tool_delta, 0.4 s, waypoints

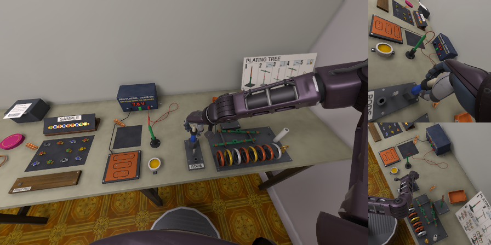R 38 434 308, 0 100 0, -79 0 61, 31, tips 14 17 105, 20 61 105, 5 62 105, -8 33 52, -18 33 47. Base. Head 7 51. Camera 560, 0 78 63, 100 0 0

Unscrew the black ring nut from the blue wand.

R500500500500500532501t499499500i500501500m500500501r500500502l500499502 B500500500
